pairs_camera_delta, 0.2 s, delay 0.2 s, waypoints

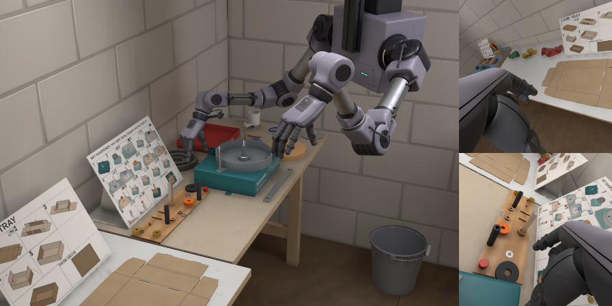R -136 4 2468, 6 92 40, -65 34 -68, 70, tips 15 -12 123, 26 102 126, 5 44 74, -11 40 66, -27 37 59. L 170 -18 1610, 1 90 43, 89 -20 40, 96, tips 15 12 123, 26 -105 124, 5 -106 125, -16 -106 122, -40 -102 103. Base. Camera 1202, -1 -90 -43

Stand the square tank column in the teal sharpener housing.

R: position x=+0 y=+0 z=-1 rotation rx=-0.5 ry=+0.3 rz=-0.4 grip=-1 thumb thumb_x=+0 thumb_y=+1 thumb_z=+0 index index_x=+0 index_y=+3 index_z=+0 middle middle_x=+0 middle_y=+0 middle_z=+0 ring ring_x=+0 ring_y=+0 ring_z=+0 little little_x=+0 little_y=+0 little_z=+0 | L: position x=+0 y=+0 z=-1 rotation rx=-0.1 ry=+0.0 rz=+0.0 | base forward=+24 left=+21 turn_left=+7.9
